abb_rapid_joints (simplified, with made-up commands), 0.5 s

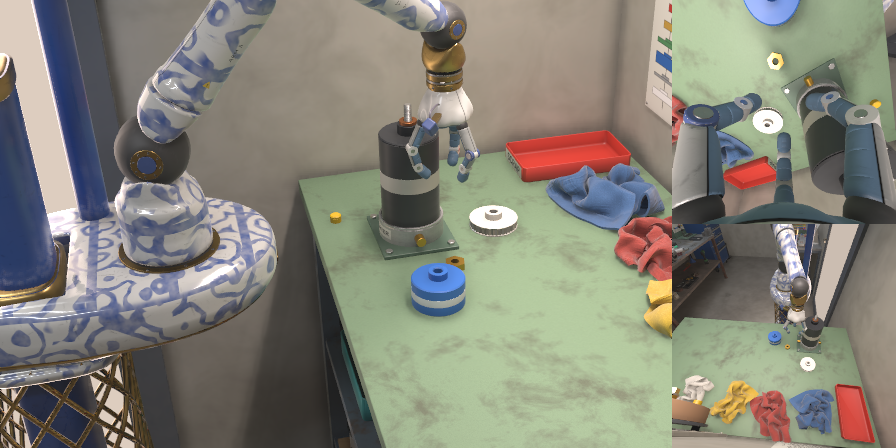R joints 11 33 27 97 -18 54 -95, 538 77 185, 1 0 -100, -47 88 -1, 55, tips 0 -36 146, 31 18 146, -31 18 147. Torso joints 587. Base. Camera 115 -1351 926, 14 86 -49, 98 -19 -7
MoveAbsJ [11.0,32.5,27.3,96.8,-18.1,54.2,-94.8], v10, fine, tool0;
g_MoveTo 55.5;
Set_thumb [0.0,-35.9,146.4];
Set_index [30.9,17.6,146.2];
Set_middle [-30.9,17.9,146.5];
Set_torso [587.0];
Set_base [0.0,0.0,0.0];

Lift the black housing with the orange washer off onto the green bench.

MoveAbsJ [5.6,25.7,31.7,89.1,-14.4,68.8,-92.1], v300, fine, tool0;
g_MoveTo 55.7;
Set_thumb [0.0,-36.0,146.3];
Set_index [31.0,17.7,146.1];
Set_middle [-31.1,18.1,146.5];
Set_base [0.0,0.1,0.0];
